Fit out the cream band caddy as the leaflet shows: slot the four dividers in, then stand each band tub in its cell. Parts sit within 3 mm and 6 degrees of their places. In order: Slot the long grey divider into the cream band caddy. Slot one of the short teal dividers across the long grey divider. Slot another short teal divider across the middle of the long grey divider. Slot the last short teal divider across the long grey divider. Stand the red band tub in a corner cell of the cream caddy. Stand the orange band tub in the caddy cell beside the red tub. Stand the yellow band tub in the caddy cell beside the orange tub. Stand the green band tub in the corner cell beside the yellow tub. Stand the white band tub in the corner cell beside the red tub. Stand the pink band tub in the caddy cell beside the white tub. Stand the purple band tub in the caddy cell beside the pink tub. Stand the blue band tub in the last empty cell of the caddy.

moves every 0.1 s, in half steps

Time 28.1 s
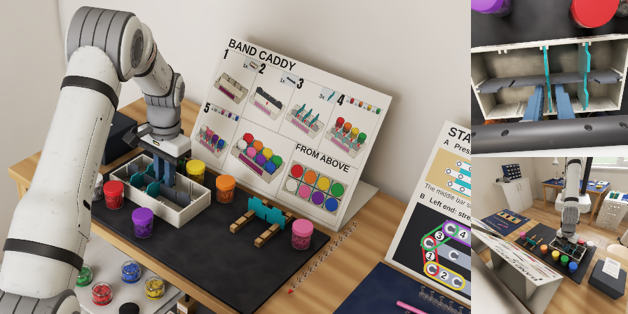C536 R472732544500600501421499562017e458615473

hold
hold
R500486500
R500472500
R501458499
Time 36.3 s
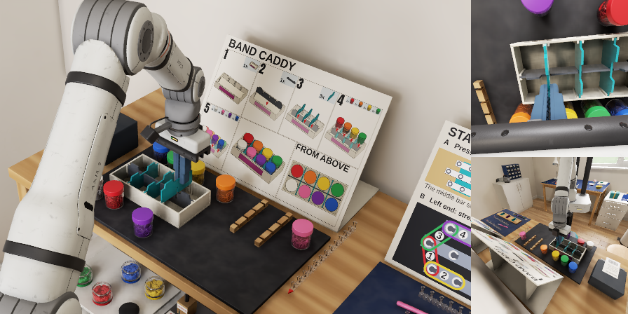C536 R482724537500600500421499562003e462608466

R500500503
R499502501
R497504500
hold
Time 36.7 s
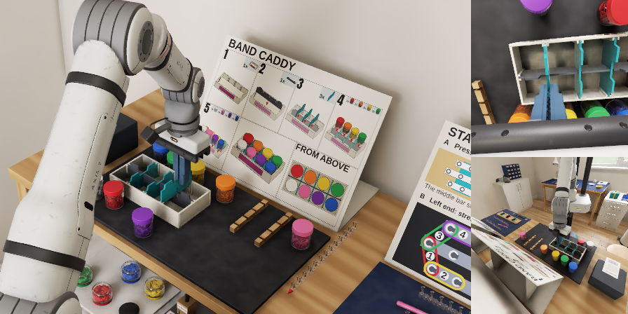C536 R482724537500600500421500562003e462608466

R500500500
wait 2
R500510500
R500522500
R500528500
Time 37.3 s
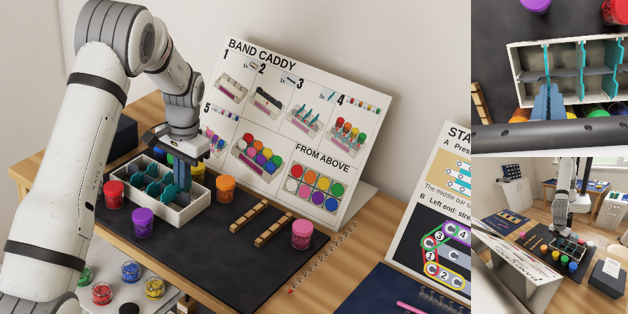C536 R482727537500600500421500562003e463609467

R500526500
R499522499
R500516500500500500514
hold
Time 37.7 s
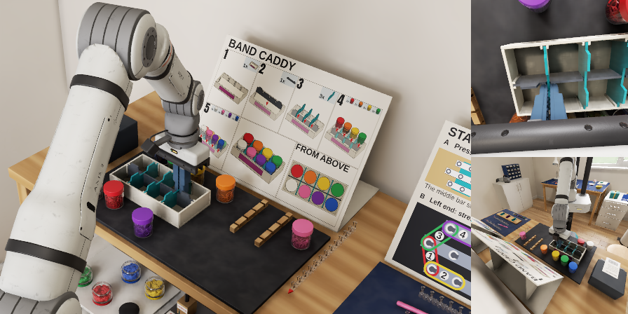C536 R482732537500600500421500562003e463612469

hold
hold
hold
hold
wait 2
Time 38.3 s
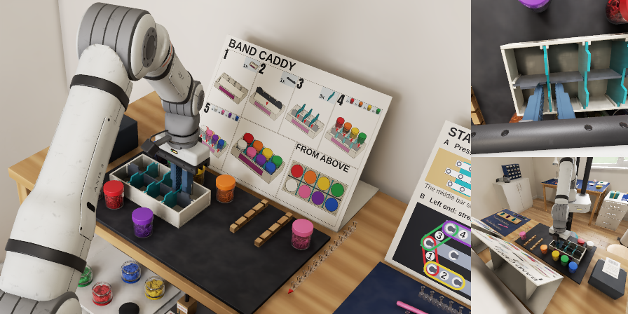C536 R482732537500600500421500562017e463612469

R499486499
R499472499
R500456500
R499450499500502500539
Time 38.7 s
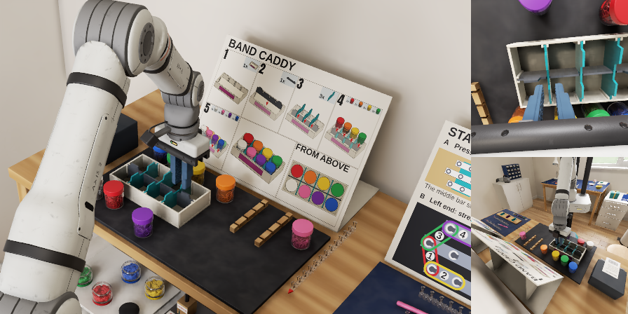C536 R482725537500600500421500562017e462609467

R486458498500512500500
R466472496500524500500
R442484495500538500500
R423486492500548500500
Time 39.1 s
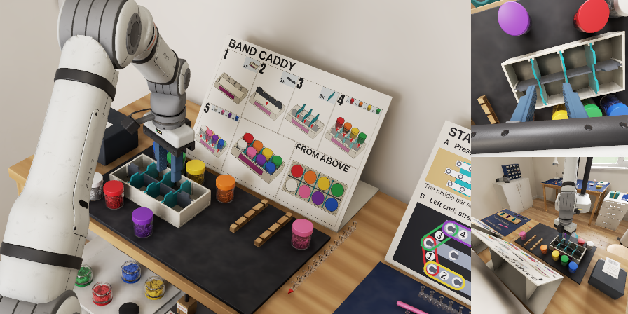C536 R475720536500600501432499574038e458605464

R413490491500550500500
R412496490500552500500
R413504491500552500500
R416506491500550500500
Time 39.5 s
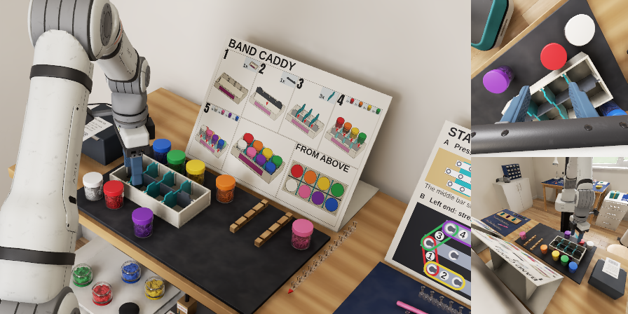C536 R454719534500600501469499595056e449601462

R432510492500542500500
R453514495500532500500
R477512498500518503500
hold
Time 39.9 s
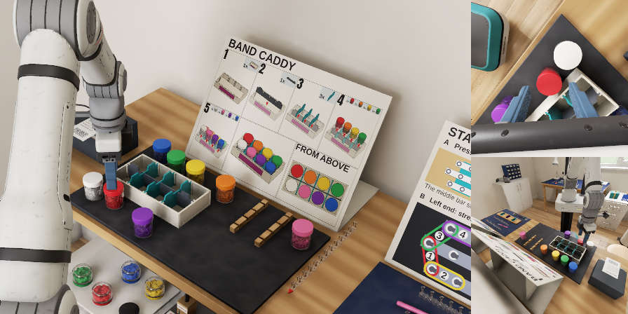C536 R446722533500600501487499599056e444602463

hold
R500498500500500500500
hold
hold
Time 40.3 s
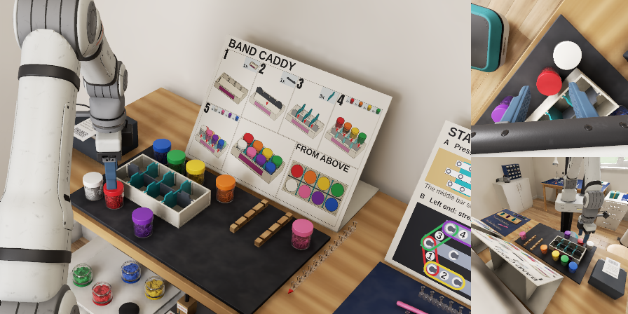C536 R446721533500600501488499599056e444602463

R501514499
R500528500
R500530500
R500520500500500500476
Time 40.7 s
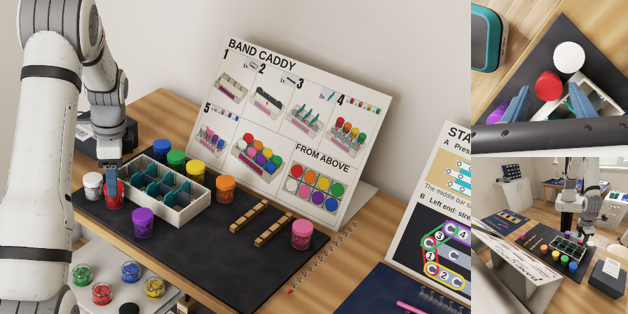C536 R446726533500600501488499599056e444604465

R501510499
R500504500
hold
hold
